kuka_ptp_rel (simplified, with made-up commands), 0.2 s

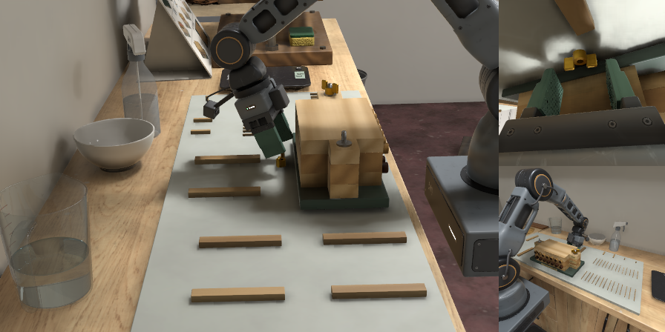R joints 8 31 98 2 74 5, 458 -51 60, -38 9 -92, -24 -97 0, 56. Torso joints 512. Base. Camera 480 1206 557, 2 -92 -40, -100 -1 -3

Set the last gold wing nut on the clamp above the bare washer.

PTP_REL {A1 0.09, A2 1.07, A3 0.43, A4 0.28, A5 -1.48, A6 0.45}
